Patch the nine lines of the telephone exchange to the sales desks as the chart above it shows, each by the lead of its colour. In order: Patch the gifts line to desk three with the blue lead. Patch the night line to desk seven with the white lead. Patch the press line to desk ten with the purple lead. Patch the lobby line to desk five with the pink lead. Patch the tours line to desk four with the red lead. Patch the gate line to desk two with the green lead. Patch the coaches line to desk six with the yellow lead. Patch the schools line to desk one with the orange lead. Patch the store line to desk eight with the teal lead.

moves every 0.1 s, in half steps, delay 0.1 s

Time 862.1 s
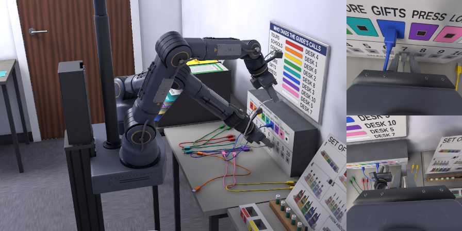C523 R590643615549587511521500402014e495579568 L598712656574566517522501402028e496621635

R502556516 L463468492
R503578522 L448454489
R504596526 L436442488
R504606528 L427436486
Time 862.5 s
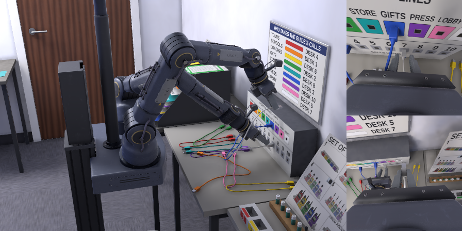C523 R591657619549587511521500402014e502582571 L589704654574565517522501402028e486613631

R504608528 L424436489500500502500
R506606527e559530531 L424442501497500507500
R510602524e559534533 L432470536495500522500e509390625
R515586521e551534535 L447500572492500535500e559394698
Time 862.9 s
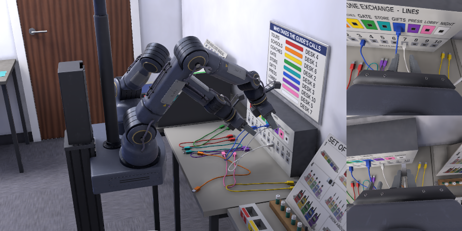C523 R593680624549587511521500402014e514588578 L574692653571568516521501402028e477595641

R521556520e539530528 L460512583492500535500e566426713
R523526511 L462514575491500531500e549462684
R513504503 L471508550493500522500e529486625
L481506531495500515500
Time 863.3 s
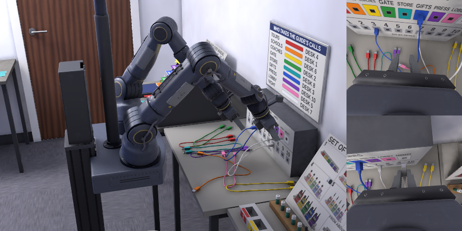C523 R597691627549587511521500402014e520592582 L565695669553584511521500402028e487584676

L491504514
hold
L498498500
hold
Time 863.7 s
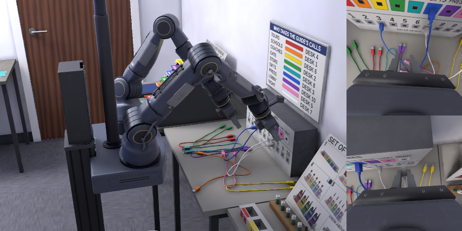C523 R597691627549587511521500402014e520592582 L564696671549586510521500402028e488584681

hold
hold
R498498499
L498500499
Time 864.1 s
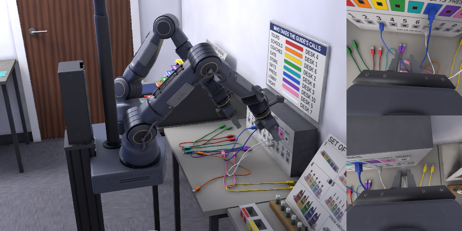C523 R597691627549587511521500402014e520592582 L564696671549586510521500402028e488584681

hold
hold
hold
R506500501500502498500
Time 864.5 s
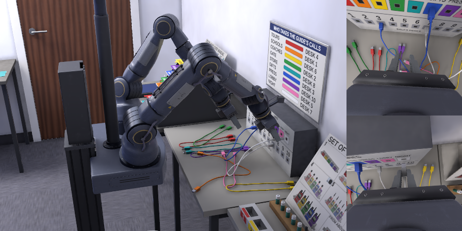C523 R597691627549587511521500402014e520592582 L564696671549586510521500402028e488584681

R515502501501502496500
R517502504
R517502504
R519500504
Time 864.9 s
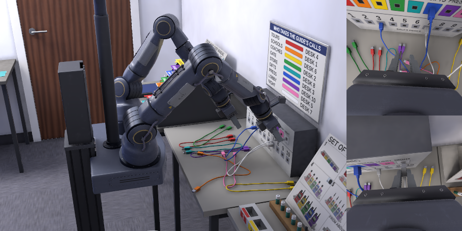C523 R601691627550586511520500402014e521594583 L564696671549586510521500402028e488584681

R522498505500500498500
R524498505499500496500
R522498505
R519498504501500496500
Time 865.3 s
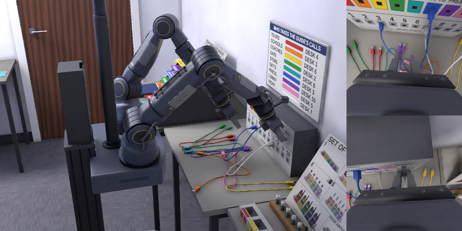C523 R604692628550586510521500402014e523596584 L564696671549586510521500402028e488584681

hold
hold
R506498501
R498496500
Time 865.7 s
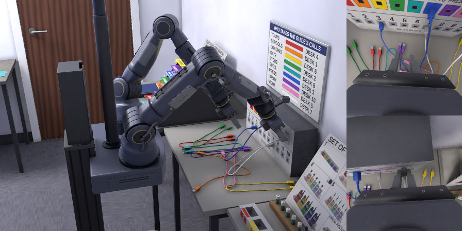C523 R604692628550586510521500402014e523596584 L564696671549586510521500402028e488584681

R496496501
R496496501501500498514
R498496500
hold
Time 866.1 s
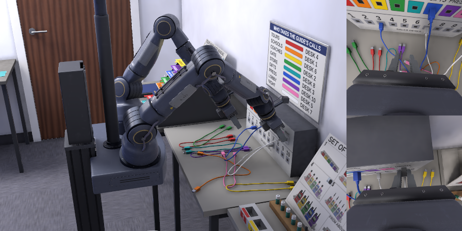C523 R604692628551585511521500402014e523595584 L564696671549586511521500402028e488584681

hold
hold
hold
hold
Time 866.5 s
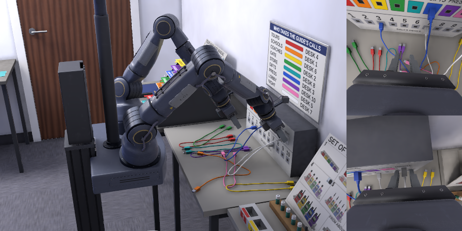C523 R604691628552585511520500402028e522595584 L564696671549586510521500402028e488584681

hold
R492488500 L501494512
R484478500 L507490529
R466462506 L515482554500500500500
R455456519500502500500 L522474577
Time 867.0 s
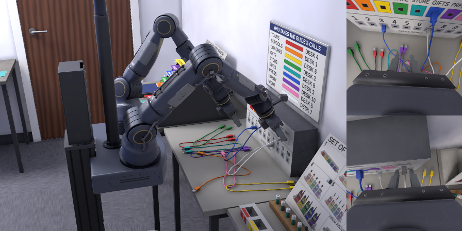C523 R600687628552585511520500402028e519592583 L566694677549586511521500402028e488584686

R445472546498504500500 L528468592
R441496573499508502500 L530466600500502500500
R440510588499510502500e496494563 L529470598
R438512588500510502500 L527472588
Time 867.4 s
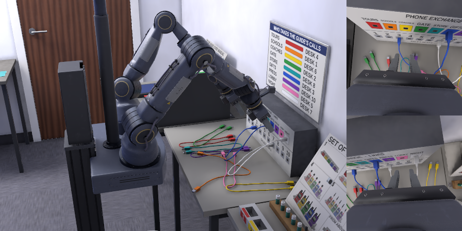C523 R589685641551585508515500401028e515588592 L572688697549587510520500402028e486584704

R438512586500508502500 L518478561
R440512584500508502500 L509486537
R441524582500508502500 L504492518
R446536578498508500500
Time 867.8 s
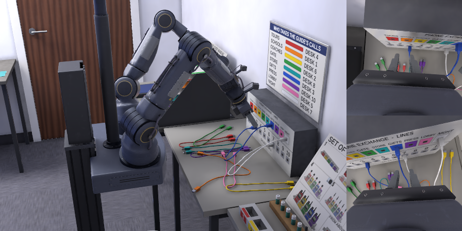C523 R577688659551586505509500400028e513588606 L575685707549587510520500402028e485585711

R449540571498508500500
R456536559500506502500
R468528540502504501500
R481518525
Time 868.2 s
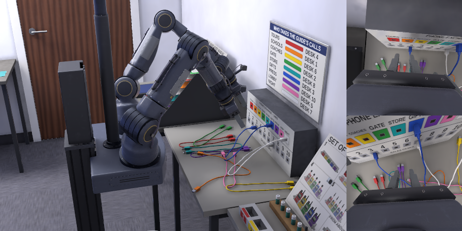C523 R568696673550587502504500400028e512592620 L575684707549587510520500402028e485585711

R493506512500502500500
R497500503
hold
hold
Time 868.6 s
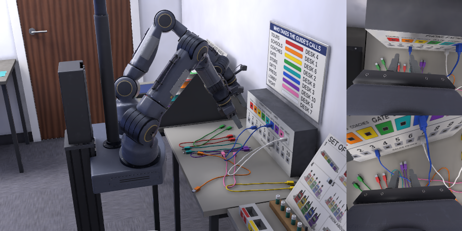C523 R567697674550587502503500400028e512593622 L575684707549587510520500402028e485585711

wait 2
R499500496 L497498497
hold
R499498496
L500498498
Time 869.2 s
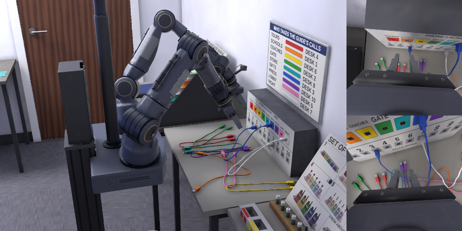C523 R567697674550587502503500400028e512593622 L575684706549587510520500402028e485585711

hold
hold
R503508497501498496500
R511520493502498489500e502510516
R520540489500498482500
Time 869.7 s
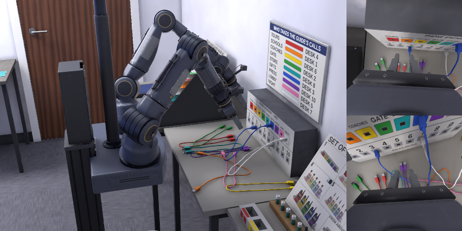C523 R568700673553585502504500400028e512594623 L575684706549587510520500402028e485585711

R529556485502498475500
R535570482503498469500e485548584
R539576481502496467500e499566582
R530574487500496475500e516570560
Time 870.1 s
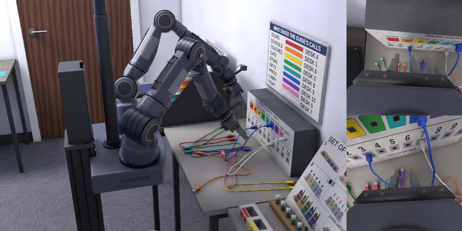C523 R575714670569572504506500400028e510603638 L575684706549587510520500402028e485585711

R521562495501498487500e524560533
R512544497e520542516
R503524497
R498508499
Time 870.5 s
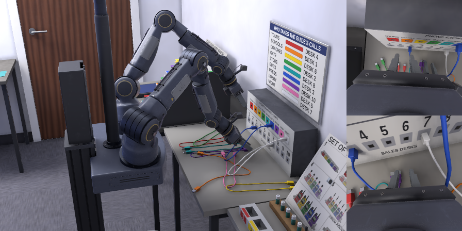C523 R579724670573568505507500400028e514612643 L575684706549587510520500402028e485585711

R498502499
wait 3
R500502498
R500504498
R498498499
hold
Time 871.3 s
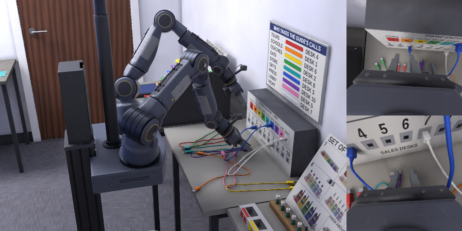C523 R579724670573568505507500400028e514612643 L575684706549587510520500402028e485585711

hold
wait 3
R500500492
R501500487
R500500484
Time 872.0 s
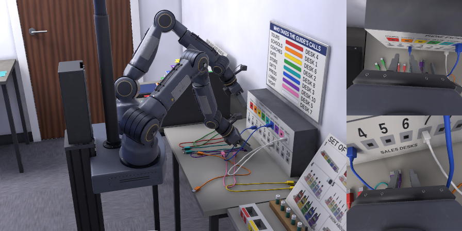C523 R579724669573568505507500400028e515612643 L575684706549587510520500402028e485585711

R498500484
R499494486
R498486492
R495480503
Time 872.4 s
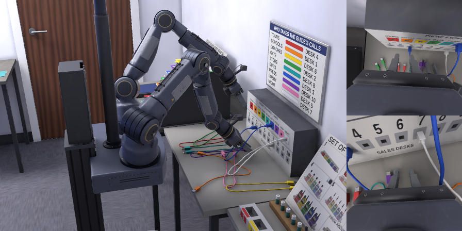C523 R579723666573568505507500400028e515611641 L575684706549587510520500402028e485585711

R489476515
R488478517
R490482517
R494490508
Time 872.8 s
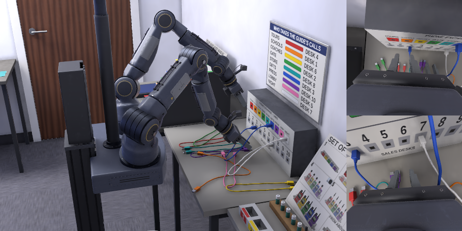C523 R577719669573568505507500400028e512608641 L575684706549587510520500402028e485585711

hold
hold
R494500499499500506497
R486502501498500517500
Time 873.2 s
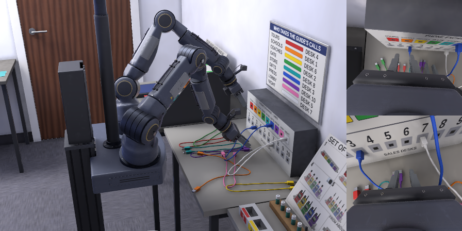C523 R576719670573568505507500400028e512607641 L575684706549587510520500402028e485585711

R476504502497500531500
R466508506498500544500
R463516509499500548488e559502429
R464524506498500546500
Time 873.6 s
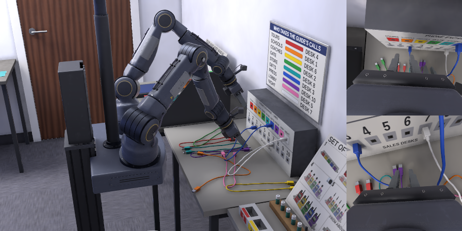C523 R571720671554584504507500400018e517605633 L575684706549586510520500402028e485585711

R478530501498500533500
R494530499
R502526500
R504518499502500500487
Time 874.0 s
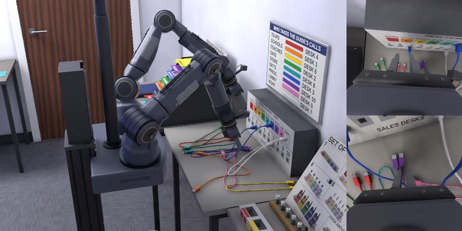C523 R568726672537593502507500400013e525610628 L575684706549587510520500402028e485585711

R503510497
hold
hold
hold
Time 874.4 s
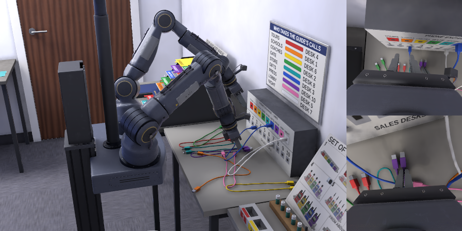C523 R569728672537593503507501400003e525611628 L575684706549586510520500402028e485585711

R502498491
R506494482
R507496478
R508500480500500500513
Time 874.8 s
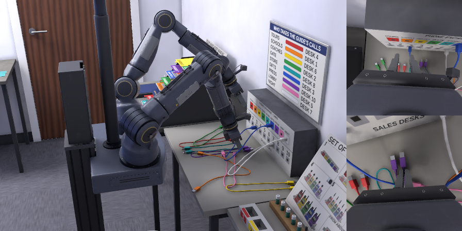C523 R570727670537593503507501400003e526610626 L575684706549587510520500402028e485586711

R505502486
R501500494
hold
hold
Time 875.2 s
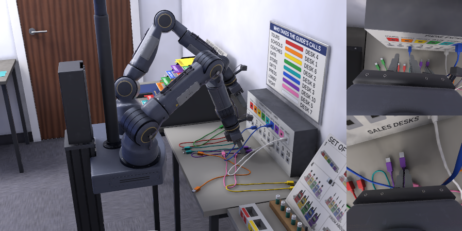C523 R570728668537593503507501400008e526610625 L575684706549587510520500402028e485585711

hold
R500496498500500498504
R502488500
R504478499501500494508
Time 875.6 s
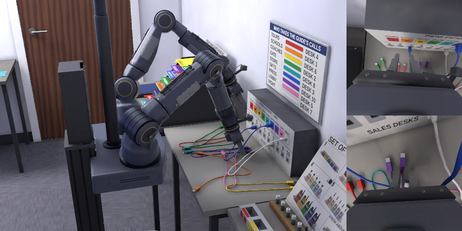C523 R571727668538592503507500400020e526610625 L575684706549587510520500402028e485585711

R510474500501500477500
R512474499501500461500e427478583
R513476501502500454500e429490584
R512480499504500454500e454508560
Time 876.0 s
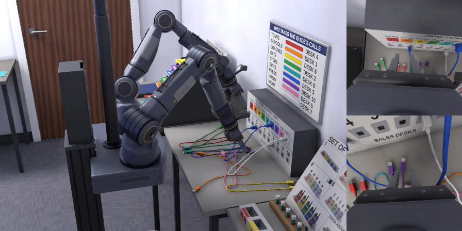C523 R573722668555583503507500400028e514606637 L575684706549587510520500402028e485585711

R510486500504500464500e479514534
R506490501505500476500e492514520
R502492501503500487500e498508511
Re501506504
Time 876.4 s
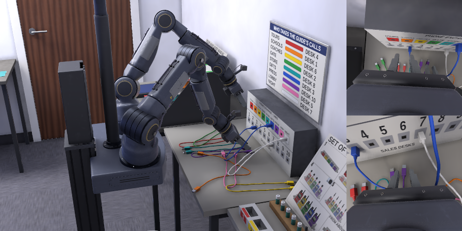C523 R575720668572569505507500400028e511608642 L575684706549587510520500402028e485585711

R498500499500500498500
hold
hold
R500502500500504500500
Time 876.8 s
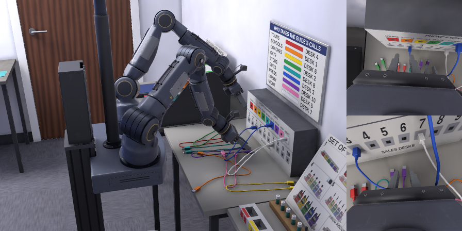C523 R575720668573568505507500400028e511608643 L575684706549587510520500402028e485585711

R502510500500508500500
R506520499500512500500
R508526500500514500500
R508524500500510500500
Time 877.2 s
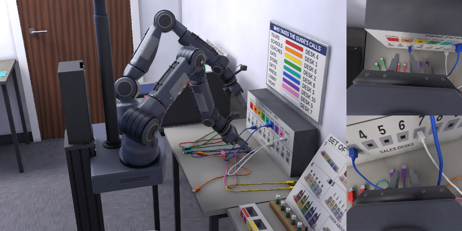C523 R576723668573568500500500400028e512612646 L575684706549587510520500402028e485585711

R504518501
R502508500
hold
hold
